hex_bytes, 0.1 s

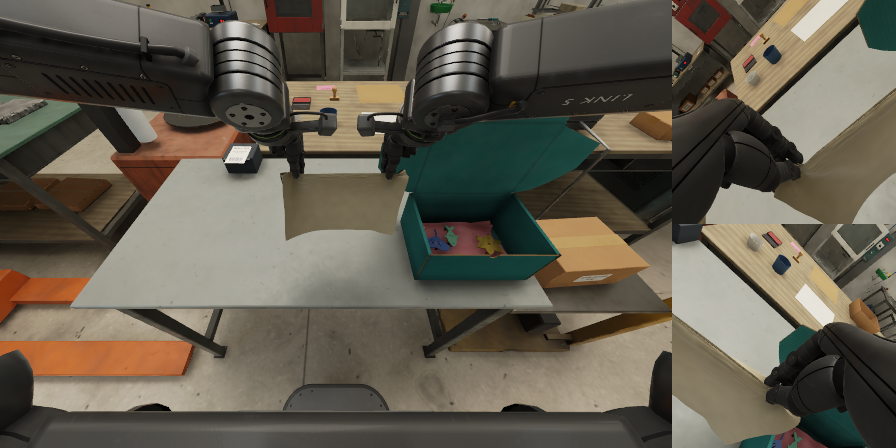R 99 255 342, 0 100 0, 1 0 100, 0, tips 13 32 105, 21 40 105, 5 40 105, -8 36 47, -18 35 43. L -73 255 343, 0 100 0, 0 0 -100, 0, tips 12 -33 104, 20 -41 105, 5 -42 105, -9 -36 47, -18 -35 42. Base. Head 0 50. Camera 578, 0 77 64, 100 0 0

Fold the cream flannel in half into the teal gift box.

800800800800800800FFF800800800800800800800800800800800800800800800800800800800800800FFF8008008008008008008008008008008008008008008007FB6887FF800800
